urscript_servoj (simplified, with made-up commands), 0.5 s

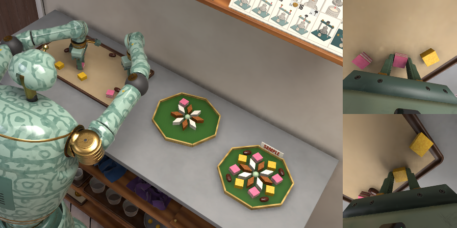R joints 123 9 -111 48 -100 102 -45, 704 -120 25, 0 0 -100, 75 -66 0, 34. L joints 110 23 -81 74 128 -123 22, 651 139 25, 0 2 -100, -94 -33 -1, 34. Torso joints 121. Base. Camera -564 -801 1377, 63 23 -74, 43 -90 8
right: servoj([2.1471, 0.1629, -1.9317, 0.8417, -1.7508, 1.7827, -0.7795])
right: rq_move(176)
left: servoj([1.9159, 0.4030, -1.4069, 1.2898, 2.2378, -2.1408, 0.3851])
left: rq_move(176)
set_torso([0.121])
set_base([0.000, 0.000, 0.0000])

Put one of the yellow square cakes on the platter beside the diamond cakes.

right: servoj([2.1481, 0.1636, -1.9319, 0.8433, -1.7503, 1.7844, -0.7815])
right: rq_move(189)
left: servoj([1.9143, 0.4024, -1.4069, 1.2879, 2.2371, -2.1402, 0.3834])
left: rq_move(188)
set_base([0.000, 0.000, 0.0007])
